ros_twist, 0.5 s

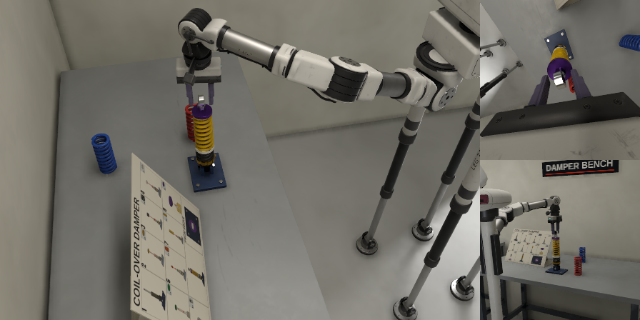R 849 -144 1077, 0 0 -100, 97 -26 0, 42. Base. Camera 1057 861 1937, -20 -65 -73, -95 30 0

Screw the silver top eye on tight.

twist: {linear: {x: 0.000, y: 0.000, z: 0.000}, angular: {x: 0.00, y: 0.00, z: 0.16}}
gripper: {position: 0.000}
cmd_vel: {linear: {x: 0.000, y: 0.000}, angular: {z: 0.000}}
